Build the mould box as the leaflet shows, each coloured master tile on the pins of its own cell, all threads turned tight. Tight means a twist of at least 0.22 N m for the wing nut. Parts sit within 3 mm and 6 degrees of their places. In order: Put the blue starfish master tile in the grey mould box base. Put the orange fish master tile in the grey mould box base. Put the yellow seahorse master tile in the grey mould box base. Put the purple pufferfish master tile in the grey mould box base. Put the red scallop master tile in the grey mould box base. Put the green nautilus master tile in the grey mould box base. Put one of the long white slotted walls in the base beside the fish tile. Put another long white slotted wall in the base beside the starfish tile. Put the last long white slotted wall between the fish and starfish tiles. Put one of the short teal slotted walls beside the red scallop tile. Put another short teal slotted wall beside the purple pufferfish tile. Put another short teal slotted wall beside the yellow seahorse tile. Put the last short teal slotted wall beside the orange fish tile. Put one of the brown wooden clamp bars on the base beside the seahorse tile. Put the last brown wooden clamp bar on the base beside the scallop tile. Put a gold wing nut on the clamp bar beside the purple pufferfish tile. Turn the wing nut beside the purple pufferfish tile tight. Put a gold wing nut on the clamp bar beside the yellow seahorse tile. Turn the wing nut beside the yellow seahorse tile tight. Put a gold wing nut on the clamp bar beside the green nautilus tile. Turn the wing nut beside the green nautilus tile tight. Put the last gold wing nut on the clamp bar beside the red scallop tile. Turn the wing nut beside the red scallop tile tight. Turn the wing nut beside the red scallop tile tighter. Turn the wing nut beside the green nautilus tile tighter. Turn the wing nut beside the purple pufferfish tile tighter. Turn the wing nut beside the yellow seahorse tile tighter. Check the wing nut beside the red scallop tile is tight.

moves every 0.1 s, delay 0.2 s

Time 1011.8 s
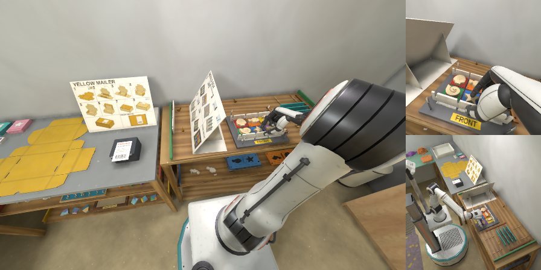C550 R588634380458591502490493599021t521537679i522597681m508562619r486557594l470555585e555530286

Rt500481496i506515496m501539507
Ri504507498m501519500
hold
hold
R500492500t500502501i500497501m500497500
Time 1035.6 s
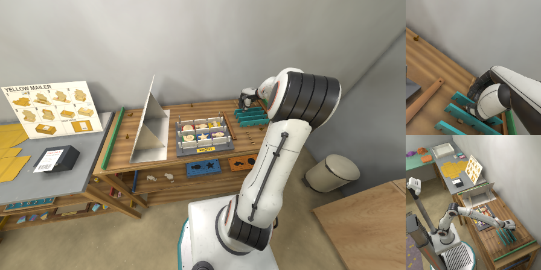C550 R570644436497599510483490598012t521550677i533583678m509583678r486557594l470555585e551538310

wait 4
Rt500506499i500496500m500496500
hold
Rt500505500i500496500m500496500
Rt500501500i500496500m500495500
Rt500499500i500501500m500499500
Rt501512496i499495498m500495497r500500498l500500498
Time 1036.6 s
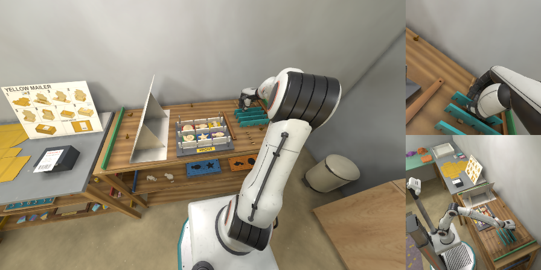C550 R570644436497599510484490598004t522554677i534580678m509580678r486557594l470555585e551538310

Rt503527489i498489495m499490494r500500496l501500496
Rt504535485i497484493m499485492r500500496l501501496
Rt504533486r500500496l501501496
R500498499r500500496l501501496
Rr500501496
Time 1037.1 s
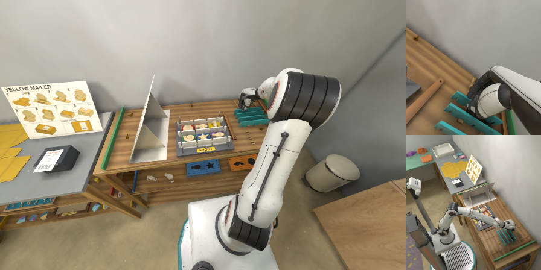C550 R570644436497599510484490598000t522557676i534578677m510578677r486557590l470556581e551538310

Rr500501496l500501497
Rr500501496l500501497
R500494499
R500487499r500501496l500501497
R500476498
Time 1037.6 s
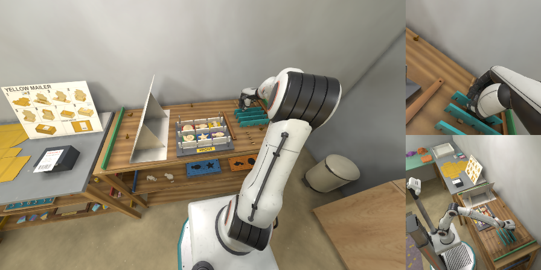C550 R570643436497599510484490598000t522557676i534578677m510578677r486558583l470558575e551538310

R500467498
R499460498r499502499l500501499
R498457498500499500500
R490456493500495500500
R479461484499490500500
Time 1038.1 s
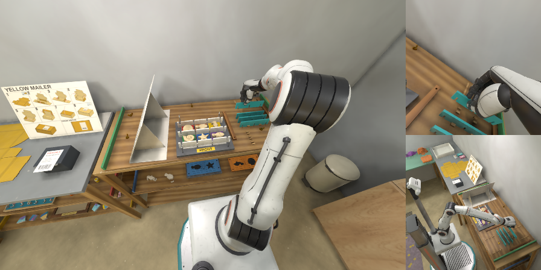C550 R570628435497599511483489598000t522557676i534578677m510578677r486560580l469559572e550535305

R467472477499485500500
R457485471500480500500
R451495467500478500500
R449499466499477501500
R450500466499476501500
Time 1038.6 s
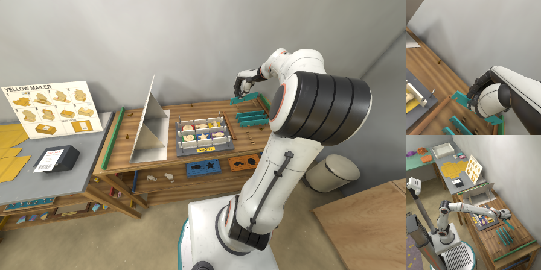C550 R554613424496599510458489590000t522557676i534578677m510578677r486560580l469560572e545531295

R450500466499476501500
R449500466498476501500
R449500466498476501500
R450500466498477501500
R449500465498477502500
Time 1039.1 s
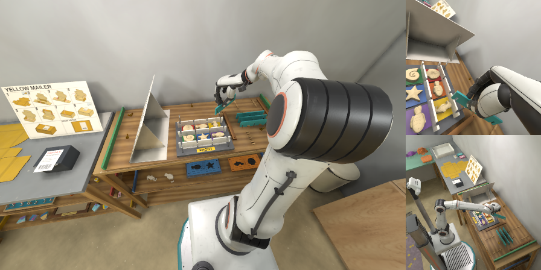C550 R526612406493599508424490564000t522557676i534578677m510578677r486560580l469560572e540528286

R450500467499477502500
R450500467499476501500
R450500466499477501500
R449500465498477501500
R451502467498477501500
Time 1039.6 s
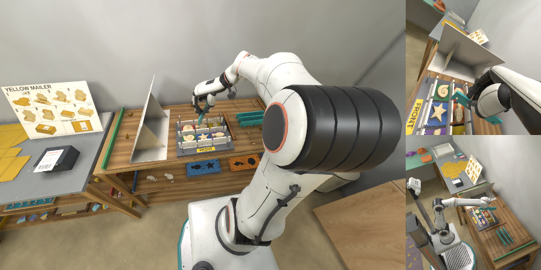C550 R499612387491600504404490525000t522557676i534578677m510578677r486560580l469560572e537527281

R454507470499478501500
R462514475499482502500
R473523482499488502500
R485526489499493502500
R494522495
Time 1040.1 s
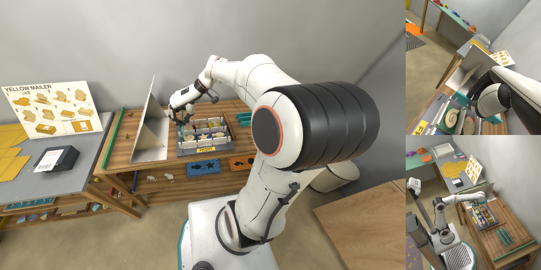C550 R475616371491600499401491488000t522557676i534578677m510578677r486560580l469560572e534527283

R499513498
hold
hold
R500499500
hold
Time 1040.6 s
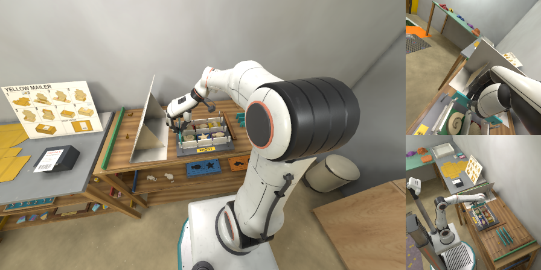C550 R473625369489599498402489484000t522557676i534578677m510578677r486560580l469560572e533528287

R501502500
R502505499500499500500
R502509499
R501511500
R501512500
R501513499
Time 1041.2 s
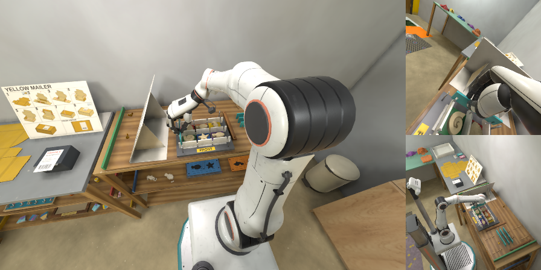C550 R473627369489599498402489484000t522557676i534578677m510578677r486560580l469560572e533528288

R501512499t504532486i496485494m497484492r500501499
R501509499
R501505500
hold
hold
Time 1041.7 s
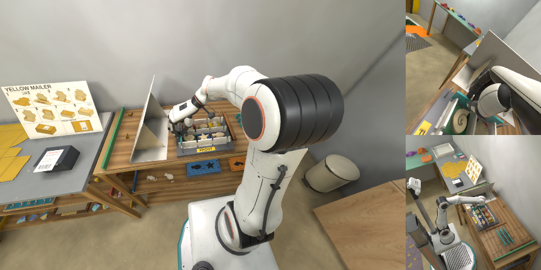C550 R473634369489599498402489484000t521557676i533578677m508578677r486561579l469560572e532529291

hold
hold
hold
R501500500
hold
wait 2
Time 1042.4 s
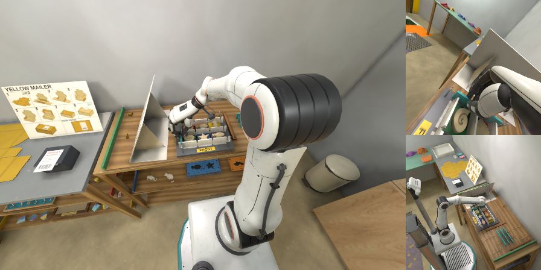C550 R473635370489599498402489483000t521557676i533578677m507578677r486561579l469560572e532529291

R501499500498500500500
R500499501497501499500
R500501502497501499500
R500502501498500500500
R500504500499500500500
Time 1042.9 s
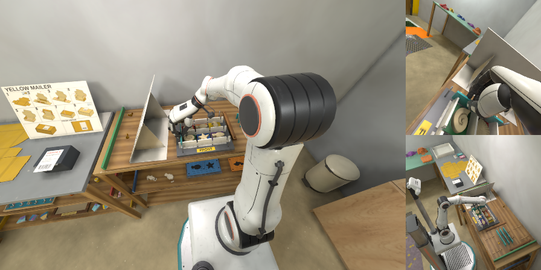C550 R473635370490599495402490484000t521557676i533578677m507578677r486561579l469560572e532530293

R500504500
hold
hold
hold
R501502499502500501500
R502504498504500501500
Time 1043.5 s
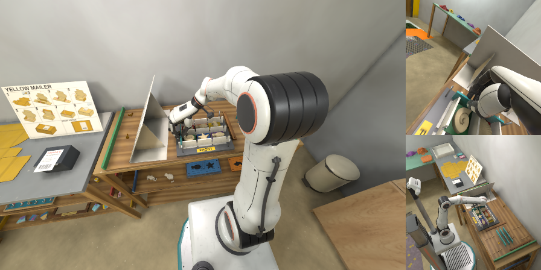C549 R473636370490599493402489485000t521557676i533578677m507578677r486561579l469560572e531530295

R502505498
R501505499502500500500
R501505500502500500500
hold
hold
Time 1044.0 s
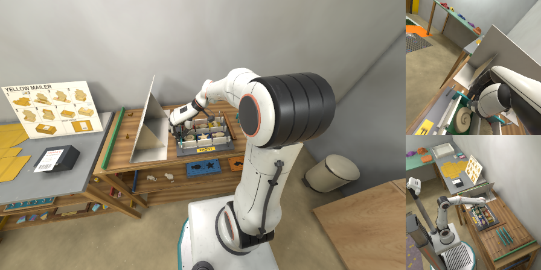C549 R473638369489599497402489484000t521557676i533578677m507578677r486561579l469560572e532530293

R501502500
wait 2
Rt502516494i499492497m500492496
Rt500501500i500499500m500499500
Rt500499500i500501500m500501500
Rt500499500i500502500m500501500
Rt500498500i500502500m500502500
Rt500497500i500502500m500502500
Rt500491501i500506500m500506500r500498505l501498505
Rt500489501m501505500l500498504
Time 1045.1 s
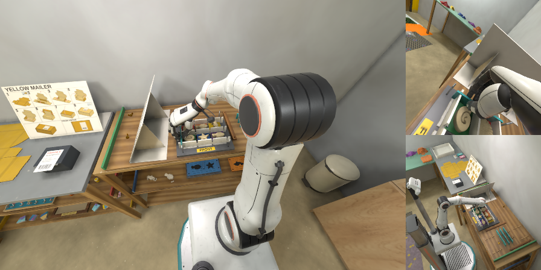C550 R473639370489599498402489484004t521556676i534581678m507581678r486561579l469560572e532530293

Rt500488501i500503500m501503500r500498509l501497508
Rt499488502r500498507l500499505
Rt499489502r500500505l500500504
Rt499489502r500500503l501500502
Rt499489503r500500503l501500502
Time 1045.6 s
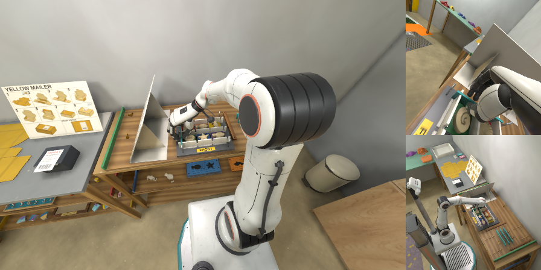C550 R473639370489599498402489484015t522550675i534587678m508586678r486558589l469556580e532530293

Rl501500502
Rr500499502l500499502
R503499500t499500501i500497500m500498500
R504492500500501500500t500502500i500499500l501499501
R509485503500504501500t501514496i499494498m500494497r500501497l501500498
